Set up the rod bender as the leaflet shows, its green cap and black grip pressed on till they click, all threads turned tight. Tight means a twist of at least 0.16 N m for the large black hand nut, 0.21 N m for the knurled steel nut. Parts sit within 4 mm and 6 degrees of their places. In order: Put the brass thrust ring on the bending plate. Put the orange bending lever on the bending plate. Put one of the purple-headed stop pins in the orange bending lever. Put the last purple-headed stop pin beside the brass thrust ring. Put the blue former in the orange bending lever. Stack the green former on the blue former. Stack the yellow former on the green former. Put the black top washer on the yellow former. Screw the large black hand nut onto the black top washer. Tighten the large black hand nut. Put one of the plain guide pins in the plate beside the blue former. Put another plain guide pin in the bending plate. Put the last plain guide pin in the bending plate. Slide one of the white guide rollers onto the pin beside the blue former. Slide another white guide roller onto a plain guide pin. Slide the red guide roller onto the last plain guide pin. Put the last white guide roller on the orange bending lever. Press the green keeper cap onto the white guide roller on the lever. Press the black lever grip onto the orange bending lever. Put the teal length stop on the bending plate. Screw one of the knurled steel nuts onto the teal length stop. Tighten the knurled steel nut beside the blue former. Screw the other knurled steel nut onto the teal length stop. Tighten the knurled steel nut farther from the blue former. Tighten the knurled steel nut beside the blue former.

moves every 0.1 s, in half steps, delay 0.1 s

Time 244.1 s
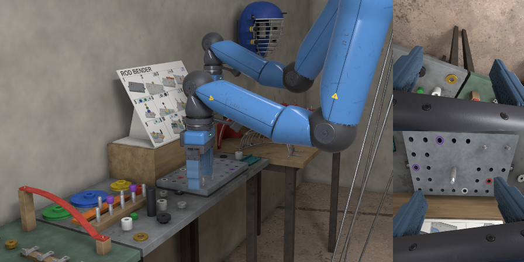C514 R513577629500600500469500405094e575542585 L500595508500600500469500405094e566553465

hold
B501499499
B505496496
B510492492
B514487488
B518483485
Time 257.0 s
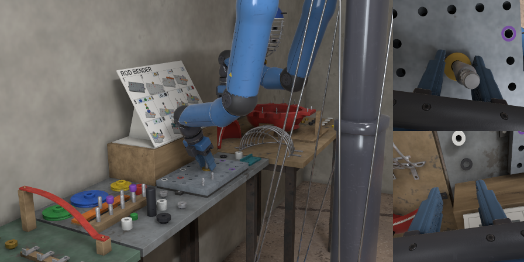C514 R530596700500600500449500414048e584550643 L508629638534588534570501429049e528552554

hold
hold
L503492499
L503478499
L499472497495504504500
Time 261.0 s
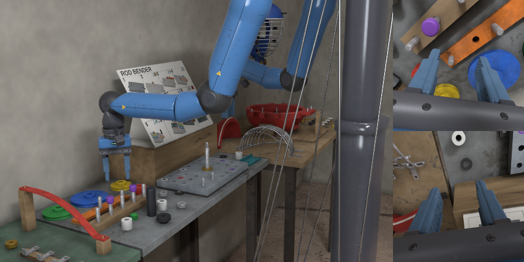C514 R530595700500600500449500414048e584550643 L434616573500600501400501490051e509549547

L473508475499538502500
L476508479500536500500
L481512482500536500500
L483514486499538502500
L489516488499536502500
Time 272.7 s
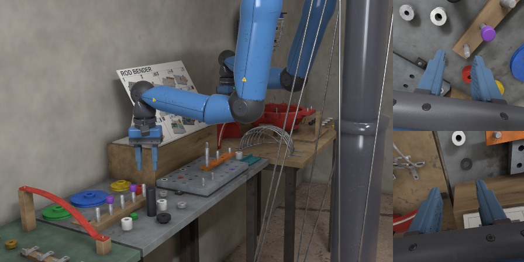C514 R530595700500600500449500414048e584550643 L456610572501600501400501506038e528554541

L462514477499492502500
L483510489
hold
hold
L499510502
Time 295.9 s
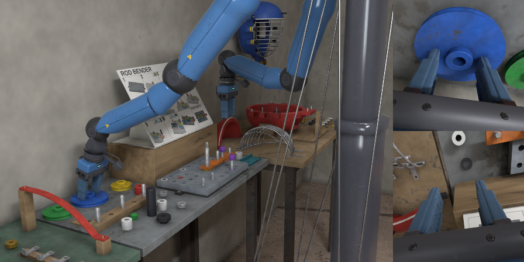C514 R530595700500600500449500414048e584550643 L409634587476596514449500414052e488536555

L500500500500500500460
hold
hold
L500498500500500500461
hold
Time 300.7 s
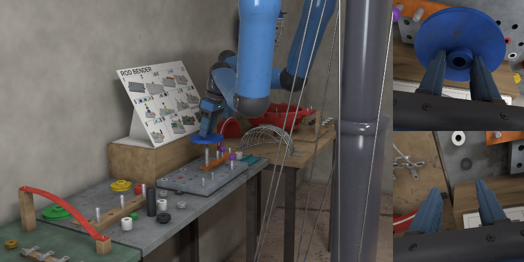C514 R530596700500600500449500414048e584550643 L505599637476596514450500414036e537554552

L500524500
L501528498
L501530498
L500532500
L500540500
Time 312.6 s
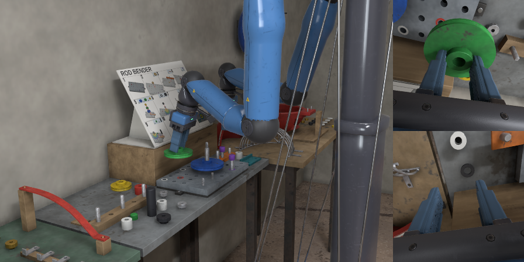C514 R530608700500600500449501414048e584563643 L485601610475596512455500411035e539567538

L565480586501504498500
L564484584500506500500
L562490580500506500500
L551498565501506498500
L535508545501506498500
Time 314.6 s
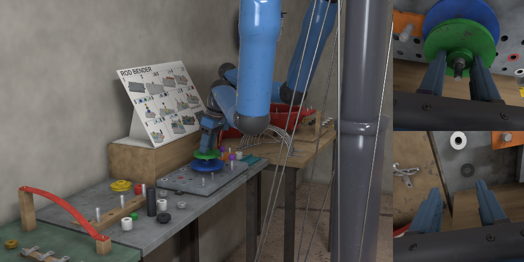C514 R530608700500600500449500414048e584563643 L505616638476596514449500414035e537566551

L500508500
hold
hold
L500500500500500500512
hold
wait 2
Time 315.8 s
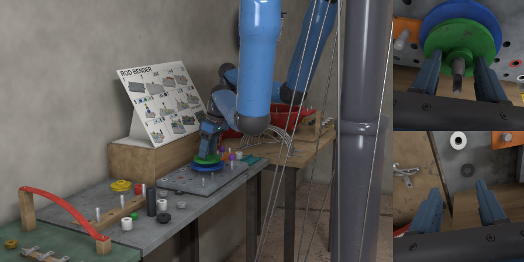C514 R530608700500600500449500414048e584563643 L505616638476596515449500414047e537566551

L497432498498500496500
L483422486496500495505
L463422468496500492500
L444438453496500492500
L429462441494500494500
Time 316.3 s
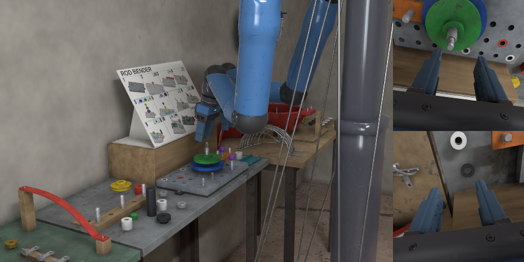C514 R530608700500600500449500414048e584563643 L500598633481597512449501414049e534566553

L420484432494498494500
L417498433496498495500
L416506435498500496500
L416508439498500496500
L411510446495500497500
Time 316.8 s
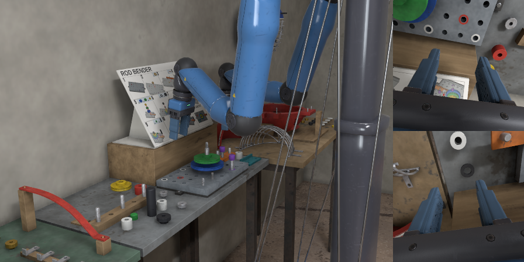C514 R530608700500600500449500414048e584563643 L477595614487599509449501414052e529566549

L406512454495500497500
L403512469496500495500
L398510487494500494500
L399514507494498494500
L405520528496498495500
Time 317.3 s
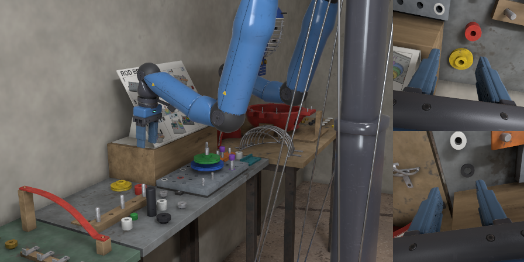C514 R530608700500600501449500414048e585563643 L450598606492600505449501414052e513561557

L420536538496500495500
L436562534494500494500
L456580526496500495500
L476586515498500496500
L490576508
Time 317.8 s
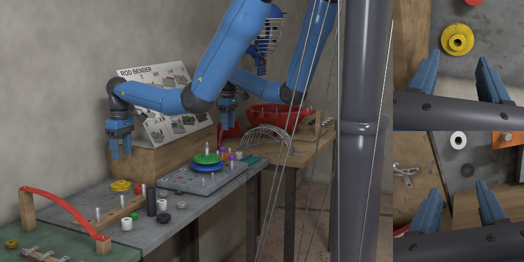C514 R530608700500600500449500414048e584563643 L432614613499600501449500414052e497550567

L499556504498500499500
L503532502
L502512501
hold
hold
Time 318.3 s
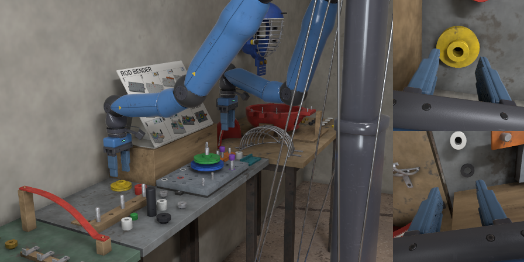C514 R530608700500600500449500414048e584563643 L431625614500600500449500414052e494548568

hold
hold
L502508501
L502520501
L500530500
L500536500
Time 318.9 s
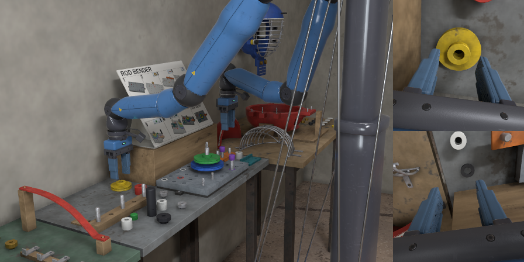C514 R530608700500600500449500414048e584563643 L431629614500600500449500414052e493547569

L500532500502500501500
L500522500
hold
L501502498
L501500498500500500460
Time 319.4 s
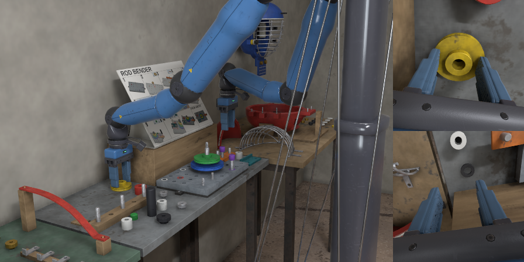C514 R530608700500600500449500414048e584563643 L431634614500600500449500414052e492546570

L500500500500500500460
L500498500500500500460
hold
hold
L500500500500500500460
hold
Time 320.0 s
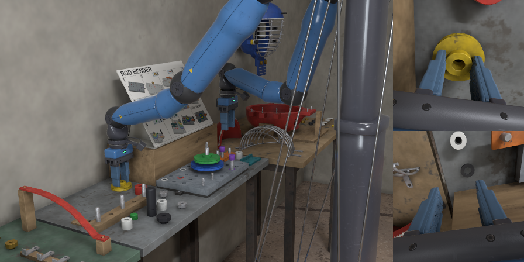C514 R530608700500600500449500414048e584563643 L431634614500600500449500414035e492546570

hold
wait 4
R500494500 L502494501
R500482500e499482502 L502482501e500482500
R500466500e499464502 L500466500e497462501
R503458499e500456500 L500456500e497456501
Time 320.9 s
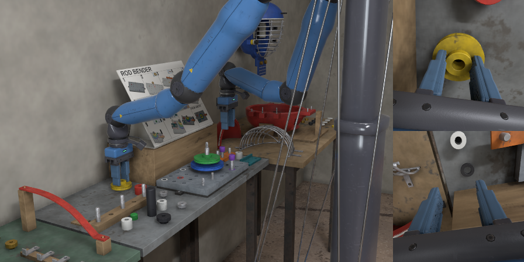C514 R530605700500600500449500414048e584559643 L431632614500600500449500414035e492542570

R503462499e500460500 L501458498e500458500
R501474498e500470500 L501470498e500470500
hold
R500498500
hold
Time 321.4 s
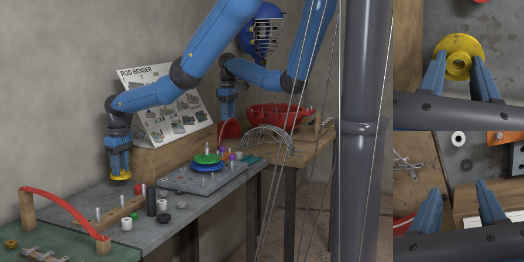C514 R530598700500600500449500414048e585553643 L431625614500600500449500414035e492535570

hold
hold
L511494491
L525490481
L545486468
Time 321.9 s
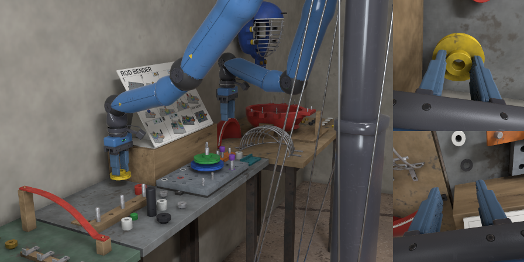C514 R530598700500600500449500414048e584553643 L433624612500600500449500414035e496540567

L564480458
L579476454
L588472458
L596468468
L599466482
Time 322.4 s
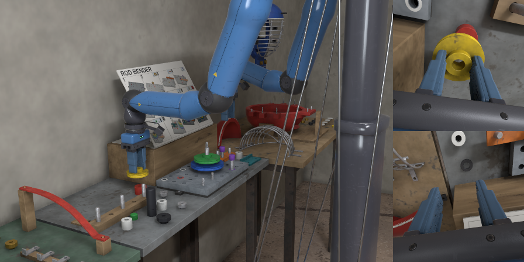C514 R530598700500600500449500414048e584553643 L453618602499600501449500414035e519554552

L598466500
L595464520
L590464538
L583464553
L577466565
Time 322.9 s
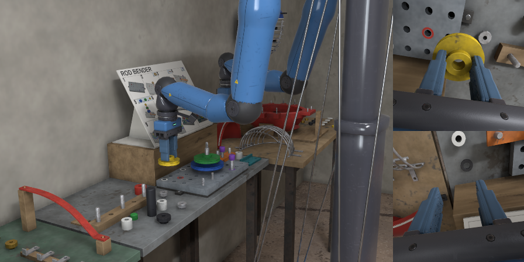C514 R530598700500600500449500414048e584553643 L479608606499600500449500414035e532557546

L571468574
L568468579
L567470580
L564476576
L558482568
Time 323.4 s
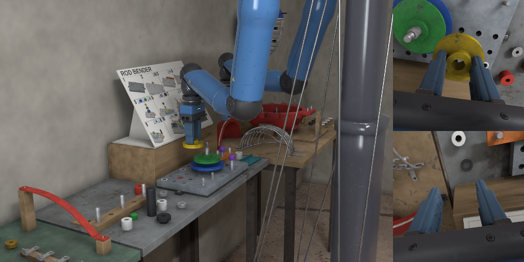C514 R530598700500600500449500414048e584553643 L498599626499600500449500414035e531555556

L545494552
L528506533
L513506516
hold
L500500500
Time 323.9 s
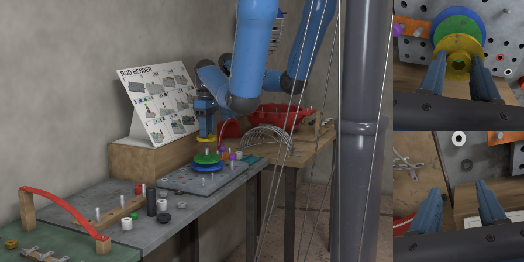C514 R530598700500600500449500414048e584553643 L507599637500600500449500414035e532553561

hold
L500500500
L500508500
L500520500
L500528500
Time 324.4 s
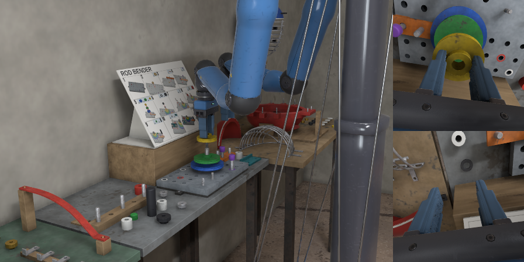C514 R530598700500600500449500414048e584553643 L507601637500600500449500414035e532553561

L500532500
L500536500500500500500
L501536498
L501530498
L500524500
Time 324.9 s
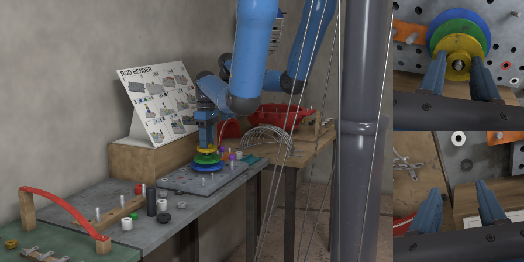C514 R530598700500600500449500414048e584553643 L507611637500600500449500414035e532554561

L500512500
hold
hold
L500502500500500500512
hold
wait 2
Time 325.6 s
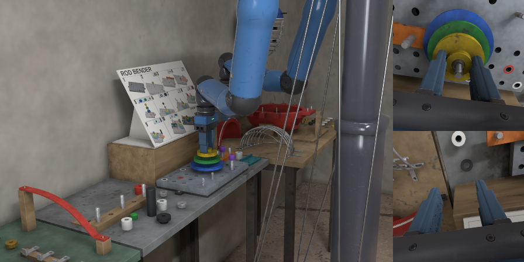C514 R530598700500600500449500414048e584553643 L507613637500600500449500414039e532554561

hold
L500498500
R496504495500500500494 L500492500
R491512489 L501480498
R487522487 L499464494
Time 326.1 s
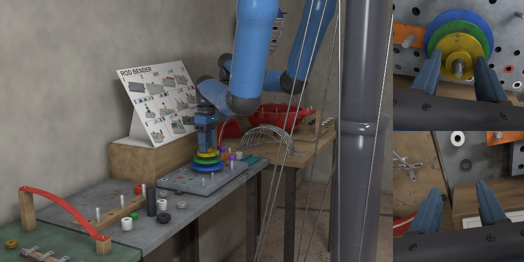C514 R529599699500600500449500414042e584553643 L507611637500600500449500414047e532554561

R489532488 L494446487
R492548490499500502500 L488444468498500499510
R494570494 L477454441
R496582495 L468472421
R498580496 L465492412
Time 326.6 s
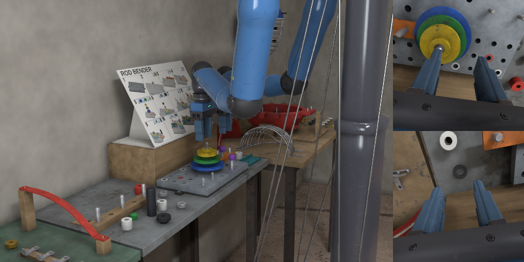C514 R527616697500600500449500414042e584553642 L502599625500600500449500414047e533556553

R498568499 L464506406
R500548500 L464514406
R500526500 L464518409
R500510500 L464520409
L466520410
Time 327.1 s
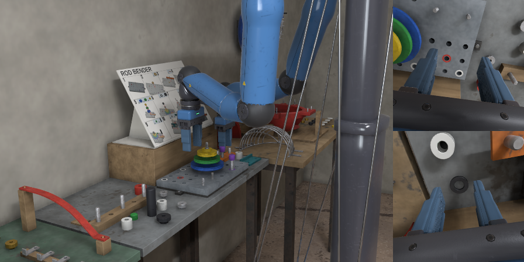C514 R526627697500600500449500414042e583553643 L492602599501600500449500414057e540557536

L467520413
L469518424
L475514440
L484508463
L494504484
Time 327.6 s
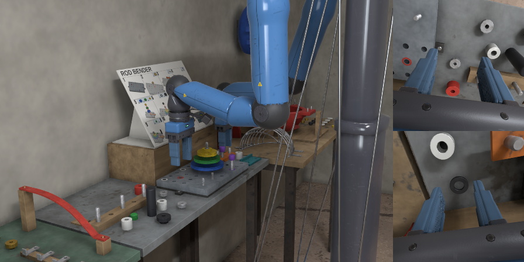C514 R526627697499600500449500414042e583553643 L485607580501600500449500414057e547557531

hold
hold
hold
R501508498501498498500
R501520498
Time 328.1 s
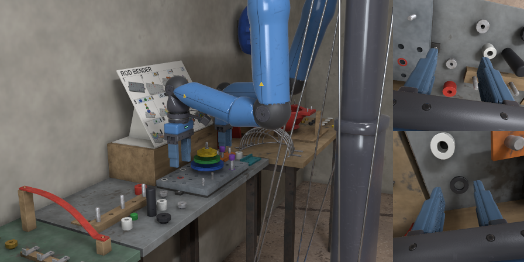C514 R527628697500600500450500413042e583553643 L485607580500600500449500414057e547557531

R500532500
R502542501
R502536501
R500522500
R500510500
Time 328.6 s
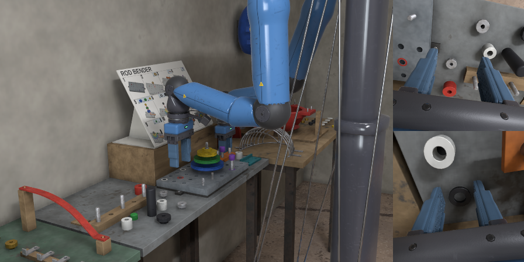C514 R527637697500600500450500413042e581552645 L485607580500600500449500414057e547557531

hold
hold
R501500498500500500460
R500500500500500500460
R500500500500500500460
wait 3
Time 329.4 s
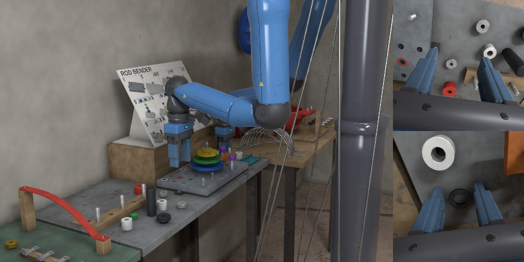C514 R527638697500600500450500413042e581552645 L485607580500600500449500414057e547557531

hold
R500498500500500500461
hold
hold
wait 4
R500482500
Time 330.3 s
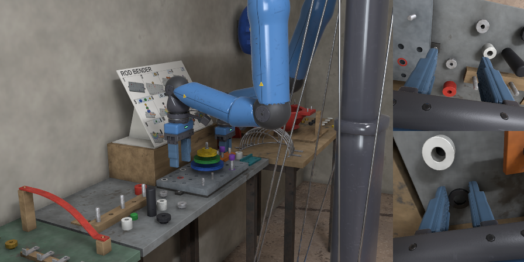C514 R527637697500600500450500413030e581552645 L485607580500600500449500414057e547557531

R499462497
R493442481
R488428461
R483428438
R477436420
